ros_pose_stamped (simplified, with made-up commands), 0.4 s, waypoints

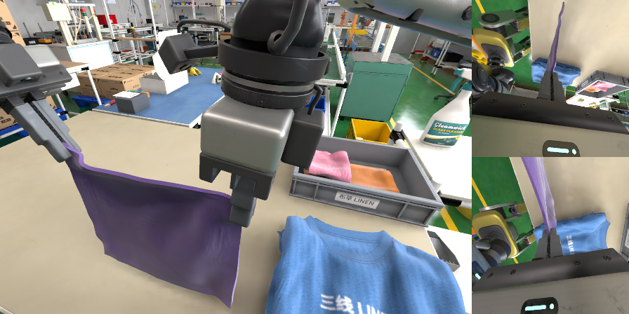R 269 76 277, -5 10 -99, 100 1 -4, 3. L 267 316 299, -4 -52 -85, 100 -2 -4, 3. Base. Head 20 34. Camera 123 30 448, 77 28 -57, 34 -94 0
right_pose: {position: {x: 0.2693, y: 0.0759, z: 0.2775}, orientation: {x: -0.702, y: -0.710, z: -0.019, w: 0.051}}
right_gripper: {position: 0.0027}
left_pose: {position: {x: 0.2671, y: 0.3157, z: 0.2993}, orientation: {x: 0.682, y: 0.679, z: -0.208, w: 0.176}}
left_gripper: {position: 0.0026}
base: {forward: 0.0000, left: 0.0000, turn_left: 0.000}
head: {pan: 0.351, tilt: 0.601}

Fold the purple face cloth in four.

right_pose: {position: {x: 0.2692, y: 0.0759, z: 0.2775}, orientation: {x: -0.702, y: -0.710, z: -0.019, w: 0.051}}
right_gripper: {position: 0.0000}
left_pose: {position: {x: 0.2671, y: 0.3158, z: 0.2994}, orientation: {x: 0.682, y: 0.679, z: -0.208, w: 0.175}}
left_gripper: {position: 0.0000}
base: {forward: 0.0001, left: 0.0000, turn_left: 0.000}
